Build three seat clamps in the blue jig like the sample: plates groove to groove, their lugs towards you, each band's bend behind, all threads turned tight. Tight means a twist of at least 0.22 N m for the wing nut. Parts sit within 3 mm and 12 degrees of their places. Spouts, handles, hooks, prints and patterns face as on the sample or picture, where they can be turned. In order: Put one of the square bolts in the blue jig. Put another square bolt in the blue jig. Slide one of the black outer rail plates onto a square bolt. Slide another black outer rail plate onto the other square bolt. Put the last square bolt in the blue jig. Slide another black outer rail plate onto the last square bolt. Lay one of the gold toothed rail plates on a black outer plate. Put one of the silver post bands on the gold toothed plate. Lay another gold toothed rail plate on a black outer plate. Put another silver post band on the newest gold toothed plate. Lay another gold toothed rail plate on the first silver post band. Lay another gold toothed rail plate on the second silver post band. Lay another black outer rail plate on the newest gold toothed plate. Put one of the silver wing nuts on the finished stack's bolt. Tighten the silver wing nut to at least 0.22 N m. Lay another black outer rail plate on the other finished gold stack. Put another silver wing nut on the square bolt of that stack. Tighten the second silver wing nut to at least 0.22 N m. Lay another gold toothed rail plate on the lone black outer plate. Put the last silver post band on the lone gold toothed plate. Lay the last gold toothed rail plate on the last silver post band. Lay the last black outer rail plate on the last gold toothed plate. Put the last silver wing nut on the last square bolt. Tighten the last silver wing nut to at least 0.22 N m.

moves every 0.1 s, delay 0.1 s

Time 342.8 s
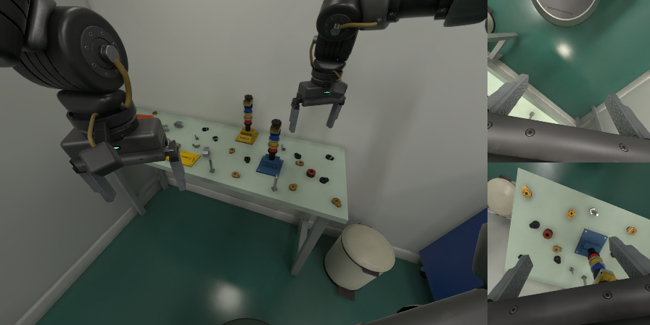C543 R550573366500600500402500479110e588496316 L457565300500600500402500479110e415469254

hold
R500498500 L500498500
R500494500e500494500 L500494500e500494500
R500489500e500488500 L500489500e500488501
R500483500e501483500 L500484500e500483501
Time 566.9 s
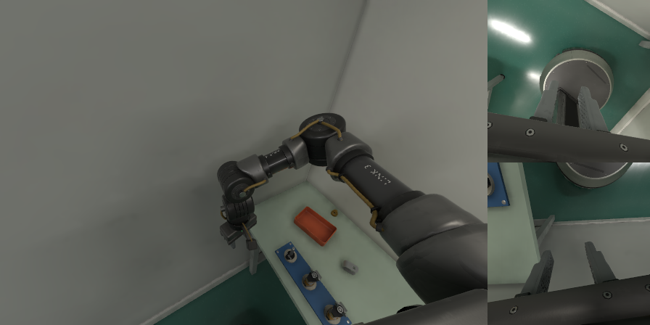C543 R497658321500600500423501437046e548564339 L430686248500600500574500567030e421636172

L501500500 B511500437
R501500500 B512499431
B513499426
B514499424
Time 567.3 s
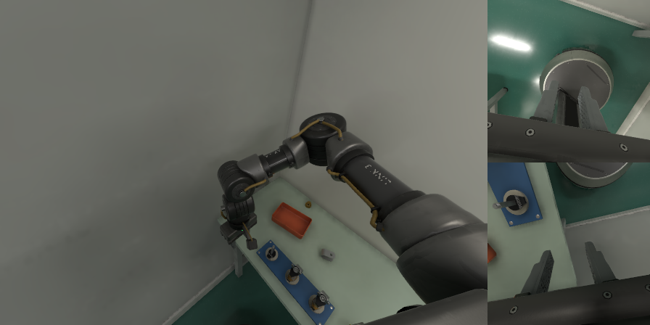C543 R497657321500600500423500437046e548564339 L430686248500600500574500567030e421636172

B514499422
B514499423
B513499426
B512499430
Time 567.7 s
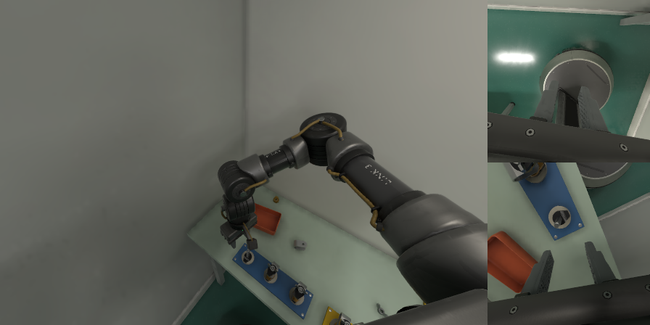C543 R497658321500600500423500437046e551564339 L430686248500600500574500567030e420636175

B511499436
B511499443
B509500453
B507500461
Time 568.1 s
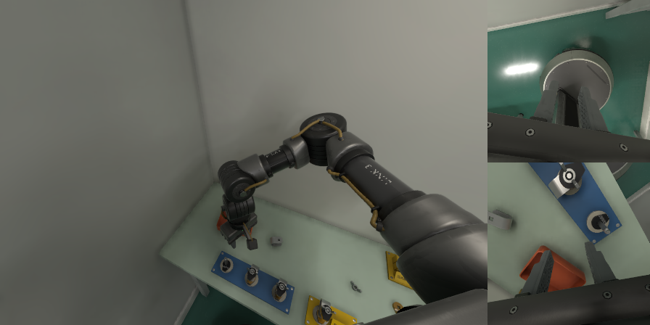C543 R497657321500600500423500437046e550564339 L430686248500600500574500567030e420636174

R499500499 B505500472
B503500483
R499499499 L499500498
hold
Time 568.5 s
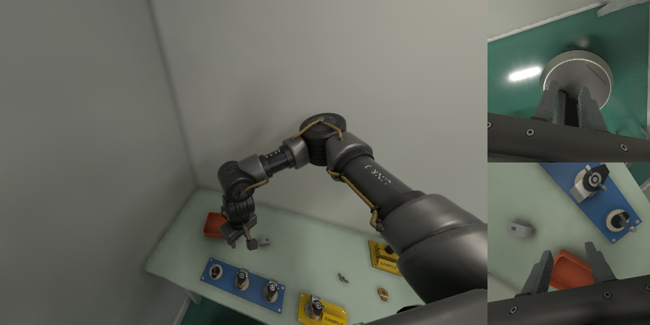C543 R496658320500600500423500437046e548564339 L430686248500600500574500567030e421636172

hold
hold
hold
R498503514502504501497
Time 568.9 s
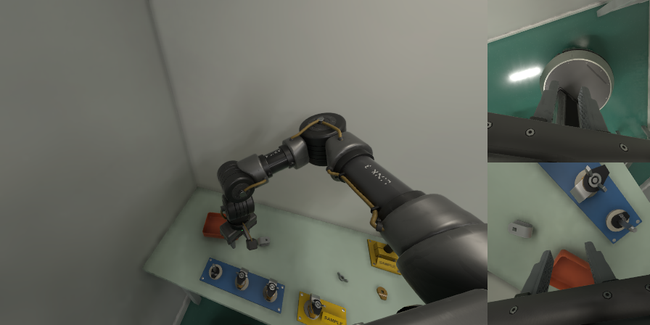C543 R496657321500600500423500437046e548564339 L430686248500600500574500567030e421636172

R495507528503508503500
R493510543505513504500
R492512554507516504500
R492514558508517504500e499507499
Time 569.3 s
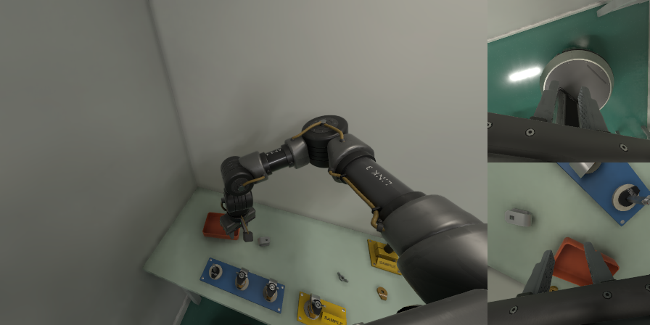C543 R494660332497600505416500446043e550566340 L430686248500600500574500567030e421636172

R491514559508517504500e494508498
R490513559509517504500e489510497
R491513558509517503500e483512495
R492516556509516502500e478516492
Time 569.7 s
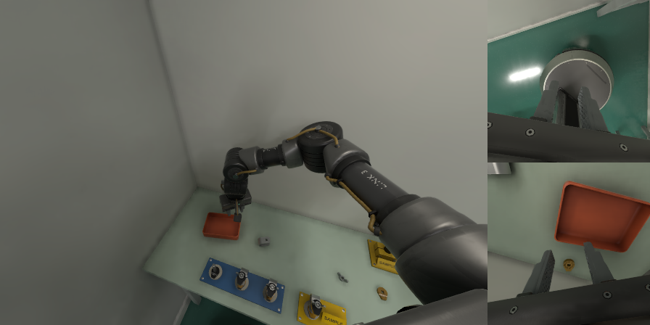C543 R490667361495598519404500473043e545571338 L430686248500600500574500567030e421636172

R493518551509515502500e474518490
R495520536507512501500e476520489
R497518520505508501500e484520491
R499511508503504500500
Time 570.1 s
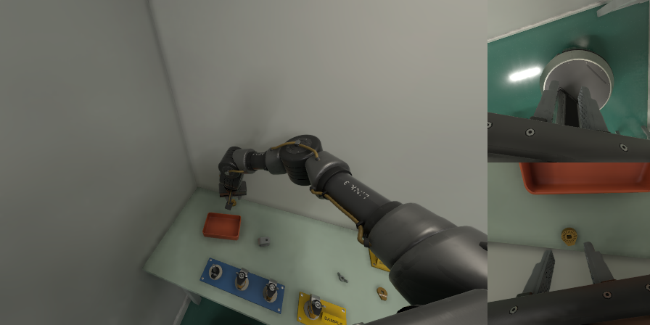C543 R488674379498596529400500491043e537577334 L430686248500600500574500567030e421636172

hold
hold
hold
R499512500
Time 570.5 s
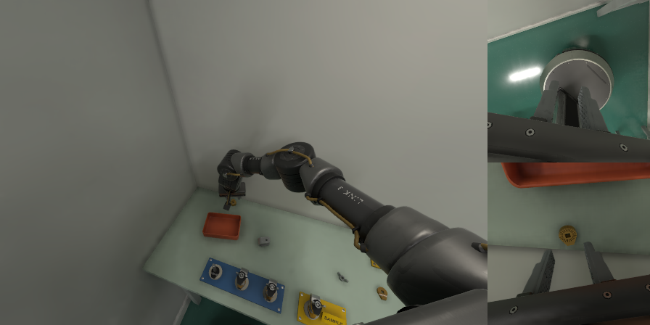C543 R487677381499595531400501495043e534580333 L430686248500600500574500567030e421636172

R498523501500499501500
R499523500
R500516500500500500460
R500509500500500500460
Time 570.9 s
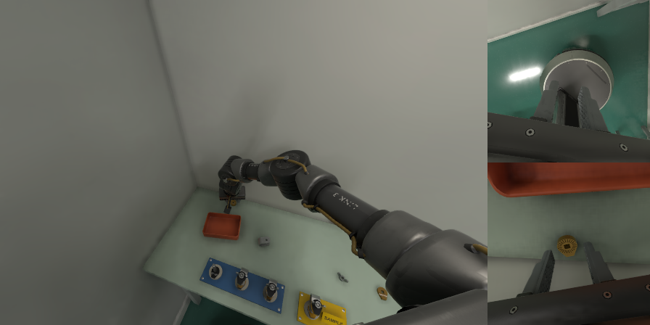C543 R487684381498595531400500494043e532586330 L430686248500600500574500567030e421636172

R500503499500500500461
hold
hold
hold
